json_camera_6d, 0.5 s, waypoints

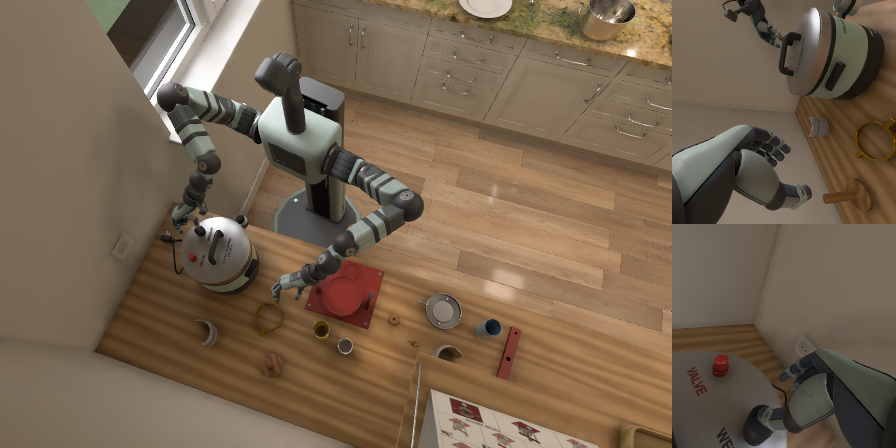R -497 19 1360, 9 72 69, -98 18 -6, 26, tips 12 12 105, 12 66 105, 6 36 62, -8 34 55. L -150 223 1252, -20 78 60, 98 17 10, 44, tips 13 -10 104, 18 -67 105, 3 -67 105, -10 -68 102. Base. Camera 1527, 0 -38 -93
{"right": {"position": [-0.497, 0.019, 1.360], "rotation": [0.163, 0.669, -0.725, -0.982, 0.179, -0.056], "gripper": 0.026, "thumb": [0.012, 0.012, 0.105], "index": [0.012, 0.066, 0.105], "middle": [0.006, 0.036, 0.062], "ring": [-0.008, 0.034, 0.055]}, "left": {"position": [-0.150, 0.223, 1.252], "rotation": [0.021, -0.606, 0.795, 0.980, 0.171, 0.105], "gripper": 0.044, "thumb": [0.013, -0.010, 0.104], "index": [0.018, -0.067, 0.105], "middle": [0.003, -0.067, 0.105], "ring": [-0.010, -0.068, 0.102]}, "base": [0.000, 0.000, 0.000]}

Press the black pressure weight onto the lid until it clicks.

{"right": {"position": [-0.497, 0.021, 1.361], "rotation": [0.169, 0.682, -0.712, -0.983, 0.171, -0.070], "gripper": 0.028, "thumb": [0.008, 0.010, 0.105], "index": [0.012, 0.066, 0.105], "middle": [0.006, 0.037, 0.061], "ring": [-0.008, 0.034, 0.056]}, "left": {"position": [-0.150, 0.222, 1.252], "rotation": [0.016, -0.608, 0.794, 0.980, 0.168, 0.109], "gripper": 0.045, "thumb": [0.013, -0.011, 0.104], "index": [0.018, -0.067, 0.105], "middle": [0.003, -0.067, 0.105], "ring": [-0.010, -0.068, 0.102]}, "base": [0.000, 0.000, 0.000]}
